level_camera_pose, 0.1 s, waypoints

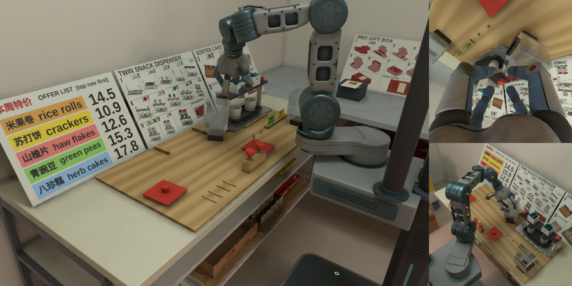R 73 393 1215, 4 87 49, -91 -16 37, 45, tips 0 -32 158, 32 0 157, 0 32 157, -32 0 158. Base. Camera 607, 1 45 89, 100 -2 0
R518598554504587549409484537045t500500500i500500500m500500500r500500500 B500500500

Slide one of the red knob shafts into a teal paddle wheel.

R511602535519583553407498536045m500499500
